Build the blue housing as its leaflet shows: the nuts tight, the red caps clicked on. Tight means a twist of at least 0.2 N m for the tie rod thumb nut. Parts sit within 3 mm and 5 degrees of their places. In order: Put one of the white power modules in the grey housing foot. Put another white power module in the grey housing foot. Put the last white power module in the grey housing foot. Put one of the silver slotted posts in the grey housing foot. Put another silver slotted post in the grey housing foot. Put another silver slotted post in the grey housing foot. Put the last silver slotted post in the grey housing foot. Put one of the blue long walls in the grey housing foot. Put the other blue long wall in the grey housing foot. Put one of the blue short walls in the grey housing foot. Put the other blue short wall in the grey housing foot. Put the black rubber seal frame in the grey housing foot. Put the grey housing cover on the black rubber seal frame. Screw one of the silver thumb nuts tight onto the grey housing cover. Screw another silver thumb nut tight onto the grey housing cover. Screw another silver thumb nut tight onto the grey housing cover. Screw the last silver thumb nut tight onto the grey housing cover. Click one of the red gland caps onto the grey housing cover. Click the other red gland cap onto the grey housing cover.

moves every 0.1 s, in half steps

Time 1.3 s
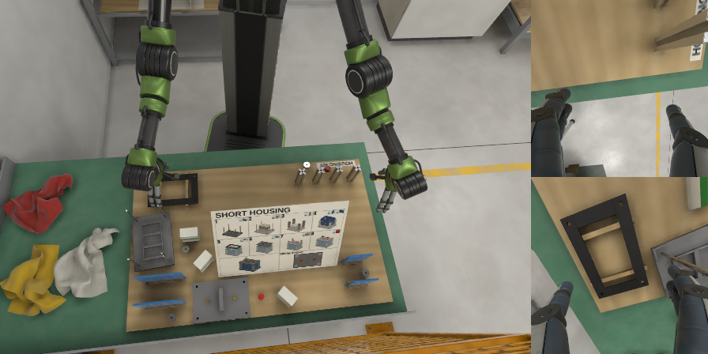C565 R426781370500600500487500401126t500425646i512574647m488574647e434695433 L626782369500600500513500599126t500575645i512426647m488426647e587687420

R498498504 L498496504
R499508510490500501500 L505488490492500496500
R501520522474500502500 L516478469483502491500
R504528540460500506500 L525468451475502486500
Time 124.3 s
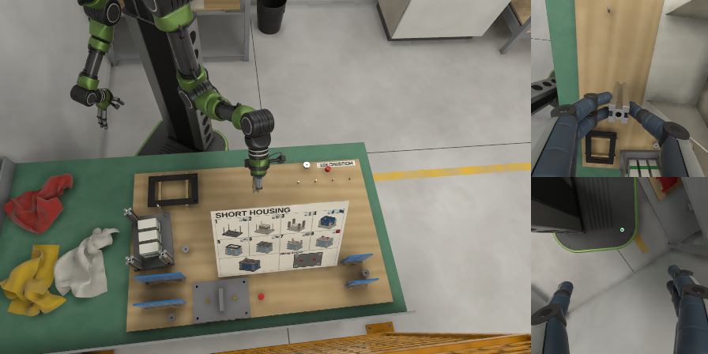C565 R342848488500600500458500409126t500425646i512574647m488574647e362736531 L509758368500600500511500401018t500517645i512482646m488482646e456742442

hold
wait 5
L500498502
hold
hold
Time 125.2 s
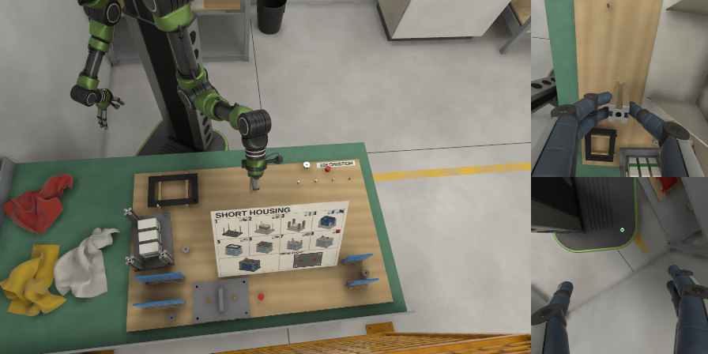C565 R342848488500600500458500409126t500425646i512574647m488574647e362736531 L508758368500600500511500401018t500517645i512482646m488482646e456742443

hold
hold
R500492502e500492500 L499490502e500492500
R500478502e500478500 L499476502t500488496i500513495m500512496e500478500
R499460502e500462500 L499458502e500462500
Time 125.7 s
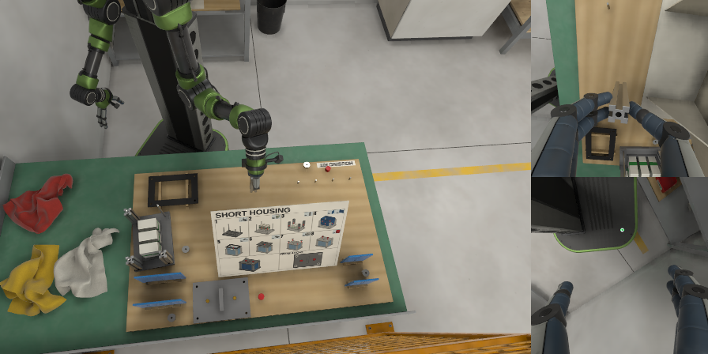C565 R342846488500600500458500409126t500425646i512574647m488574647e362735531 L508756368500600500511500401018t500517645i512482646m488482646e456741443

R498444500e503450503 L500444502e501452498
R498438500e503446505 L500436502e503448497
R500440500e501446506 L499436502e503448497
R500446502e500448502 L499442502e501448498
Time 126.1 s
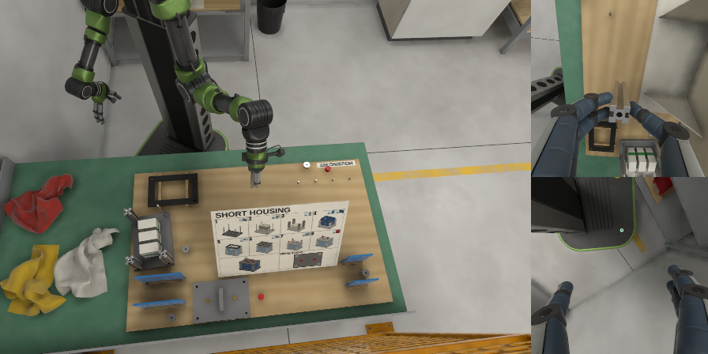C565 R342836488500600500458500409126t500425646i512574647m488574647e363726532 L508745368500600500511500401018t500518645i512482646m488482646e456733442

R500450502e500448500 L498448500e500448500
R499450502e500448500 L498448500e500448500
R499450502e500448500 L498448500e500448500
R499450502e500448500 L499448502e500448500
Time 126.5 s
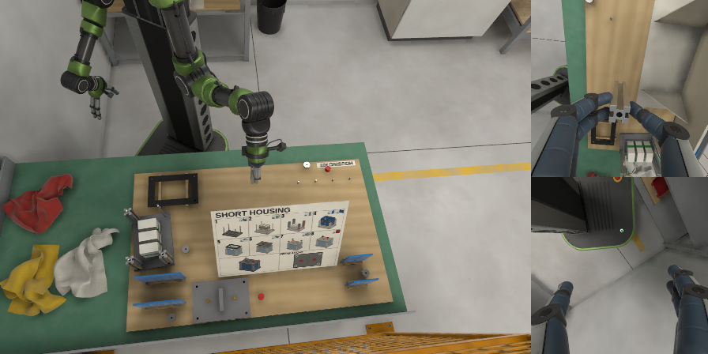C565 R342827488500600500458500409126t500425646i512574647m488574647e363717532 L507737368500600500511500401018t500518645i512482646m488482646e456724442

R500450502e500448498 L500450502e499448502
R500458500e496450493 L500456502e497448505
R500472500e496464493 L499470502e495462505
R498488500
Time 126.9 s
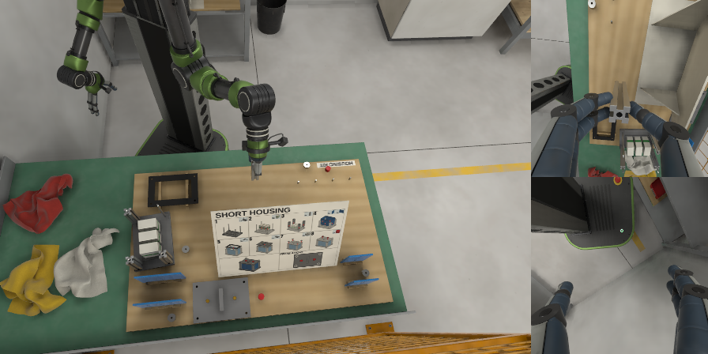C565 R342820488500600500458500409126t500425646i512574647m488574647e362709531 L508730368500600500511500401018t500518645i512482646m488482646e456715442

hold
hold
hold
L494498500500504500500
L467498494500518500500
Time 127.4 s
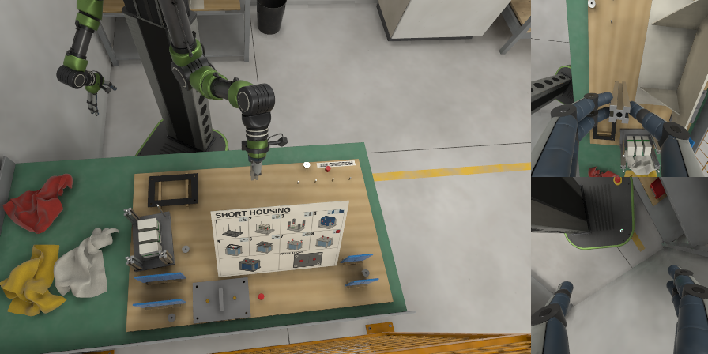C565 R342820488500600500458500409126t500425646i512574647m488574647e362708531 L507730368500600500510500400018t500518645i512482646m488482646e456714443

L436498485498536500500
L404500479498552500500
L386500473500562500500
L379500470500566500500
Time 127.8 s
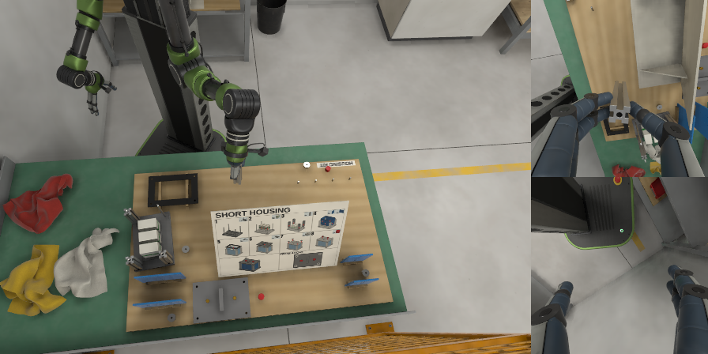C565 R342820488500600500458500409126t500425646i512574647m488574647e362708531 L491730363500600500479500402018t500518645i512482646m488482646e453715444

L377500471500568500500
L377500471498568500500
L377500469500568502500
L377500469500568502500
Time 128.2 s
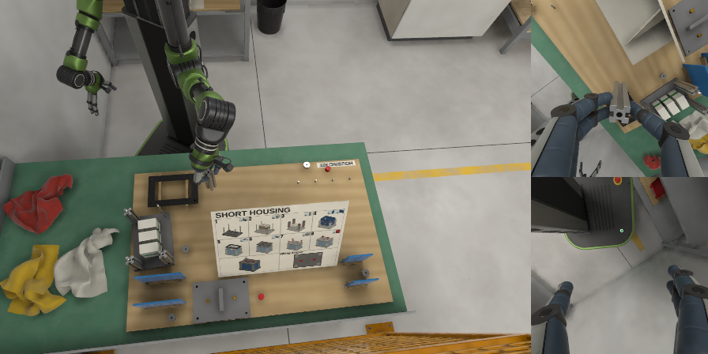C565 R342820488500600500458500409126t500425646i512574647m488574647e362708531 L470731358501600500442501418018t500518645i512482646m488482646e451715444

L377502469500568502500
L377502469500568502500
L377502469500568500500
L379504470500566500500
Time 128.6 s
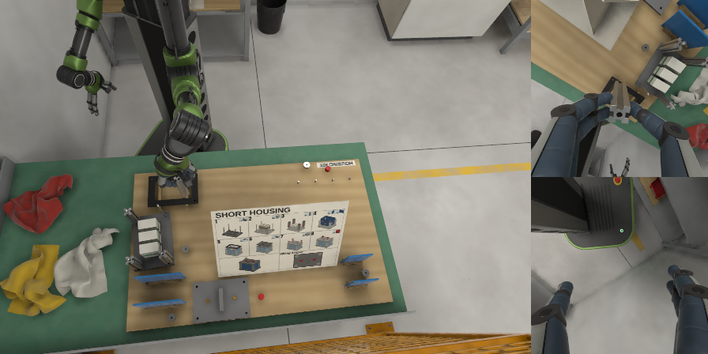C565 R342820488500600500458500409126t500425646i512574647m488574647e362708531 L449732352501600500415501448018t500518645i512482646m488482646e450714438

L382508472500564500500
L395516475500558502500
L410522479500550502500
L439532486500534500500
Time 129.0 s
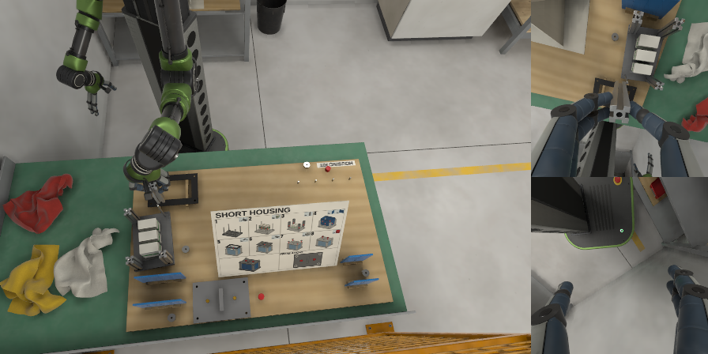C565 R341820488500600500458500409126t500425646i512574647m488574647e362708531 L431735348502600500402502479018t500518645i512482646m488482646e447713431

L463538493500520500500
L485534498
L496524501
L500514502
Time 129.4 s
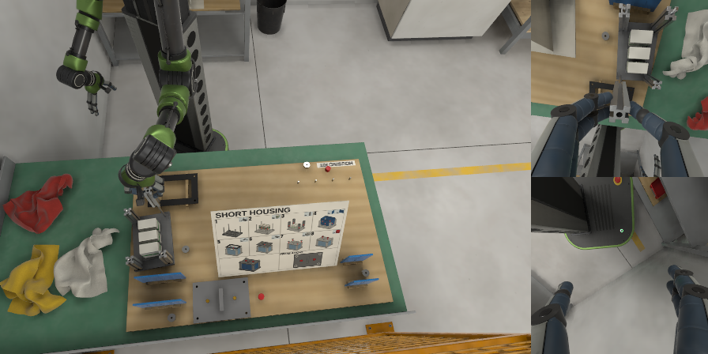C565 R341820488500600500458500409126t500425646i512574647m488574647e362708531 L428740347502600500401502485018t500518645i512482646m488482646e446713431

L501508504
L501504504
hold
L500500502
hold
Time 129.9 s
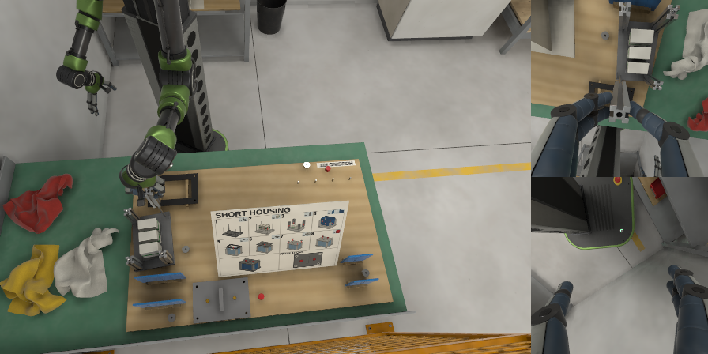C565 R341820488500600500458500409126t500425646i512574647m488574647e362708531 L428742347502600500401502485018t500518645i512482646m488482646e447713432

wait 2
L499500502
L497504503
L495508505
R500500502 L497508505
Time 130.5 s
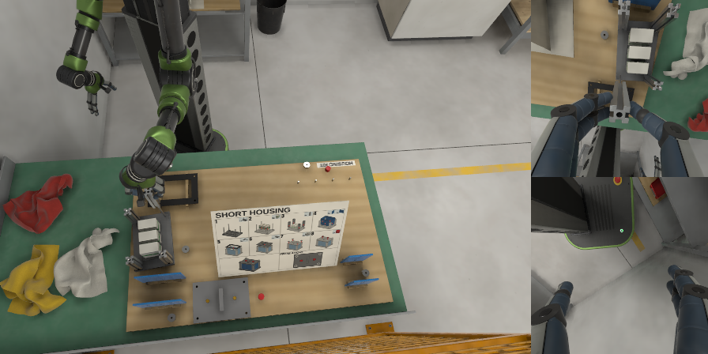C565 R341820488500600500458500409126t500425646i512574647m488574647e362708531 L428743347502600500401502485018t500518645i512482646m488482646e446713432

L499508504
L500506502
L500506502
L500504502
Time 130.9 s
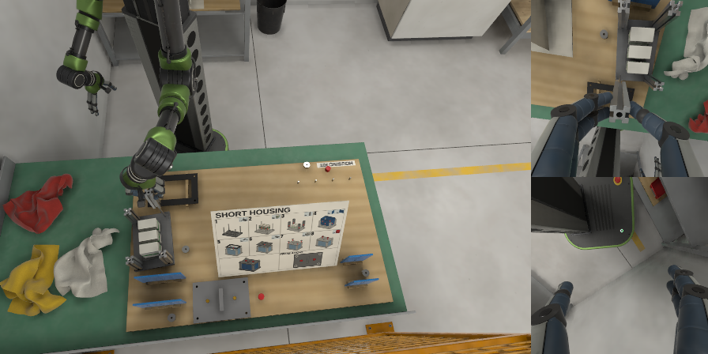C565 R342820488500600500458500409126t500425646i512574647m488574647e362708531 L428745347502600500401502484018t500518645i512482646m488482646e446713432

L500504502
L500504502
L500504502
L500504502
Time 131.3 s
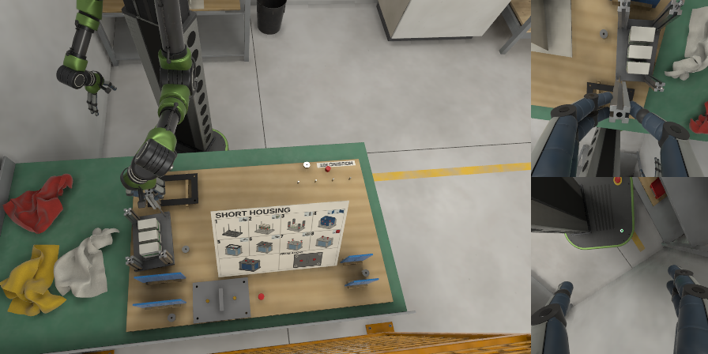C565 R342820488500600500458500409126t500425646i512574647m488574647e362708531 L428746347502600500401502484018t500518645i512482646m488482646e446713433

L500504502
L500504502
L500504502
hold
L500498502
hold
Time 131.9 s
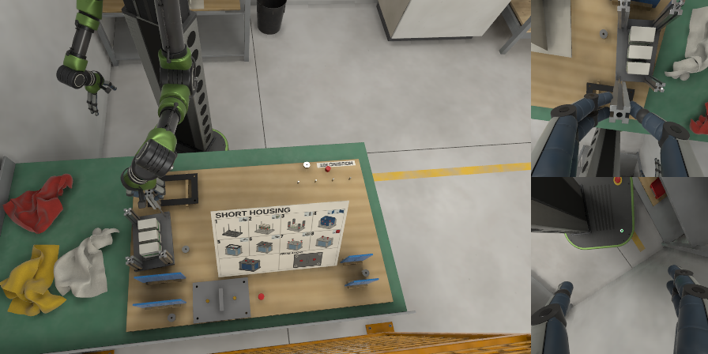C565 R341820488500600500458500409126t500425646i512574647m488574647e362708531 L428746347502600500401502484018t500518645i512483646m488483646e446713433

L500498502
hold
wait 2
L499498504
hold
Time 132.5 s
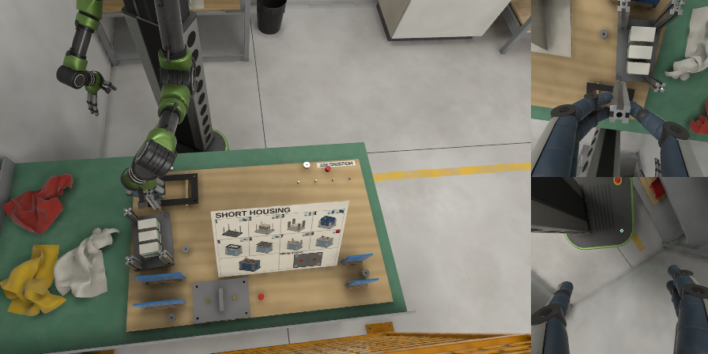C565 R341820488500600500458500409126t500425646i512574647m488574647e362708531 L428746347502600500401502484018t500518645i512483646m488483646e446713433

hold
L499498504
L501500504
hold
L505500503
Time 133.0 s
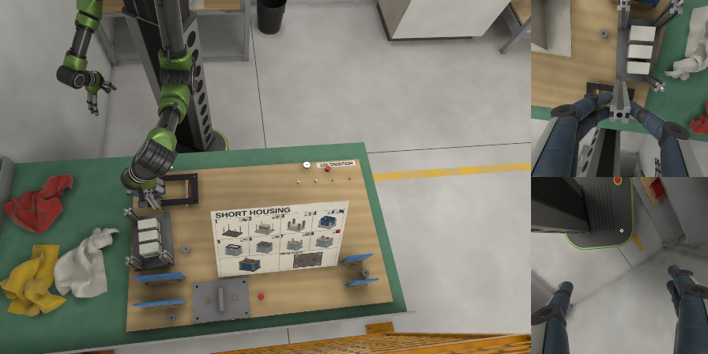C565 R342820488500600500458500409126t500425646i512574647m488574647e362708531 L428746347502600500401502484018t500518645i512483646m488483646e446713433

L504500501
L502500500
L500500498
hold
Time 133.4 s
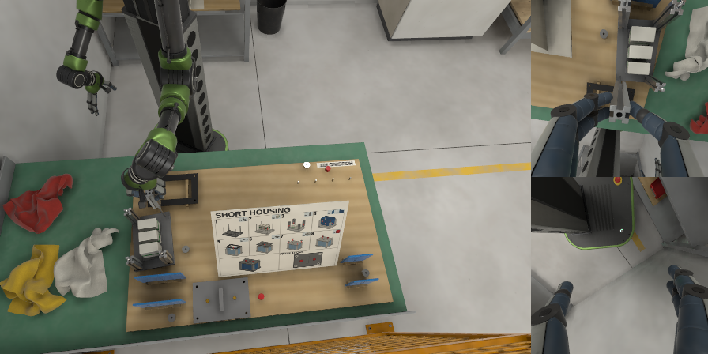C565 R341820488500600500458500409126t500425646i512574647m488574647e362708531 L428746347502600500401502484018t500518645i512483646m488483646e447713433

L498500500
L497500503
hold
L499502504
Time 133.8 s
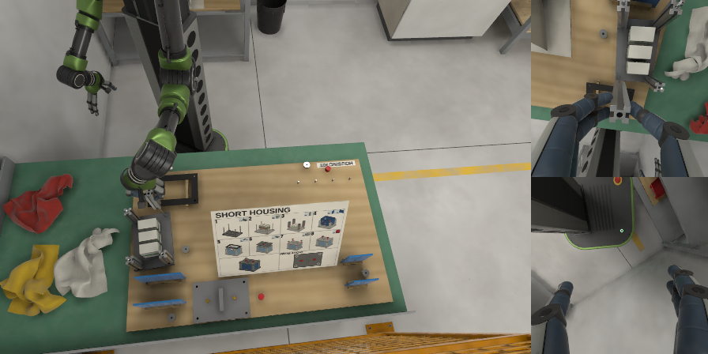C565 R341820488500600500458500409126t500425646i512574647m488574647e362708531 L428746347502600500401502484018t500518645i512483646m488483646e446713433

L503502503
hold
hold
L500502502
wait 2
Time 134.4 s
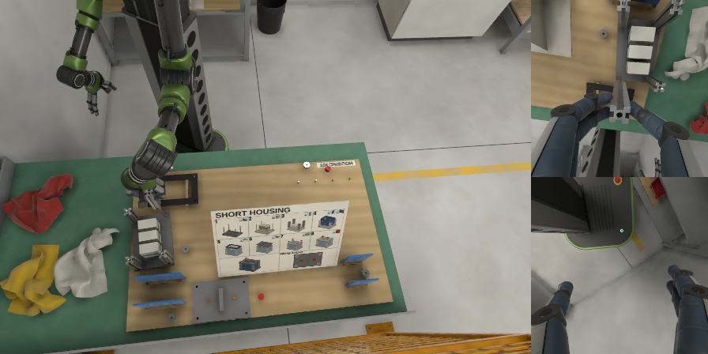C565 R341820488500600500458500409126t500425646i512574647m488574647e362708531 L428746347502600500401502484018t500518645i512483646m488483646e446713433

L500496502
L500492502i500511496
L500492502
hold
hold
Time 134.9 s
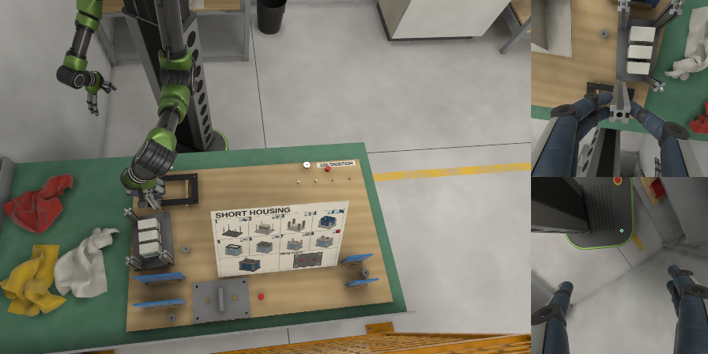C565 R342820488500600500458500409126t500425646i512574647m488574647e362708531 L428746347502600500401502484018t500518645i512483646m488483646e446713433

hold
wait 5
L501500504
L501502504
L501504504
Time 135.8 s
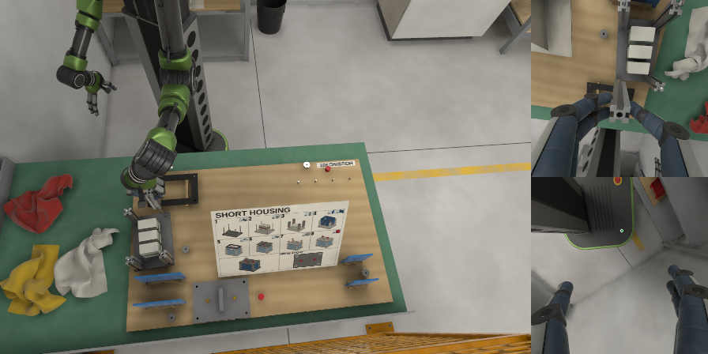C565 R342820488500600500458500409126t500425646i512574647m488574647e362708531 L428746347502600500401502484018t500518645i512483646m488483646e446713433

L499504502
L499504502
hold
hold
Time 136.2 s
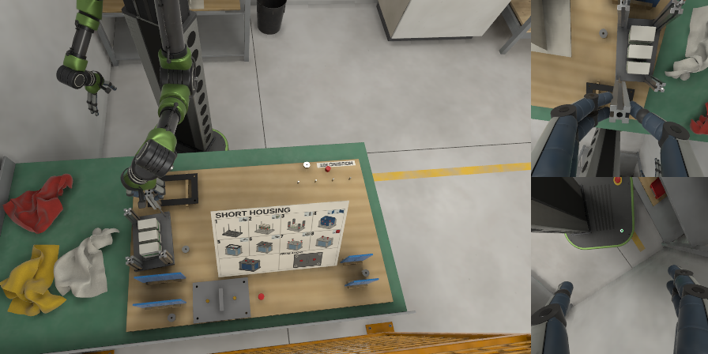C565 R342820488500600500458500409126t500425646i512574647m488574647e362708531 L428747347502600500401502484018t500518645i512483646m488483646e446713433

hold
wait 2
L502514501500496502500
L504532501501492506500
L504564501
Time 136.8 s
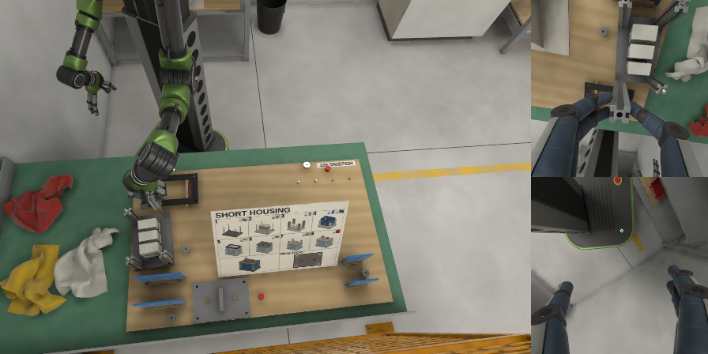C565 R341820488500600500458500409126t500425646i512574647m488574647e362708531 L428750347500600501402500482018t500518645i512483646m488483646e447713434

L502586501499496504500
L500604502497500503500
L500606502495500503500
L500588502495500503500
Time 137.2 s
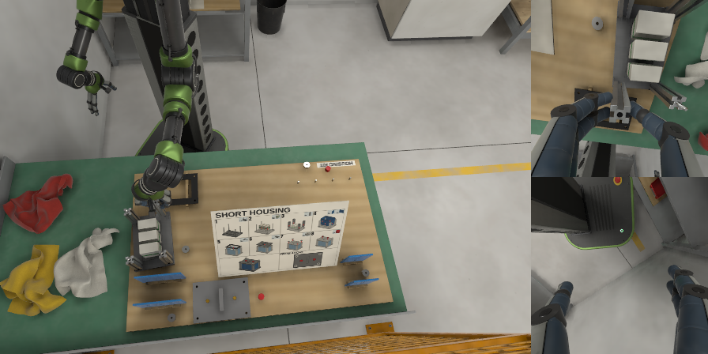C565 R342820488500600500458500409126t500425646i512574647m488574647e362708531 L428768347498600500402498481018t500518645i512483646m488483646e447714436

L500564502
L500540502496500501500
L500524502
L500512502
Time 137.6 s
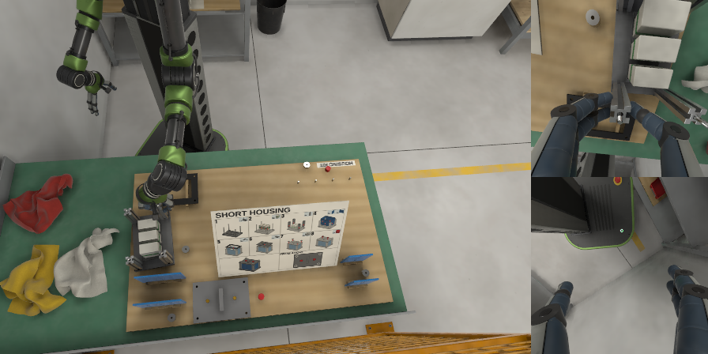C565 R342820488500600500458500409126t500425646i512574647m488574647e362708531 L428775347497600498402497481018t500518645i512483646m488483646e447714437

L500508502500500500500
L500504502505500497500
L501502504511500493500
hold
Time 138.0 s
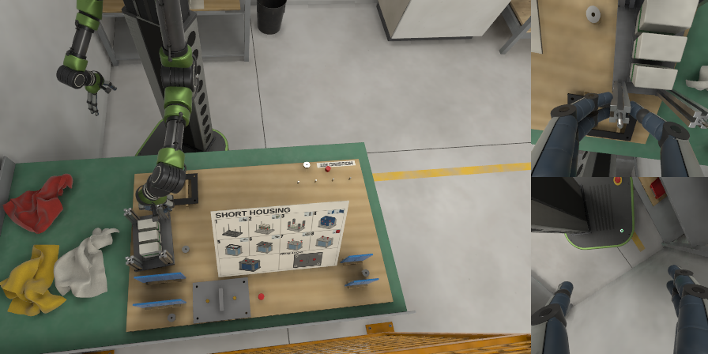C565 R342820488500600500458500409126t500425646i512574647m488574647e362708531 L428776347500600502402500481018t500518645i512483646m488483646e447714436

L500500502
L500500502
hold
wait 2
Lt500490497i500508498m500509497
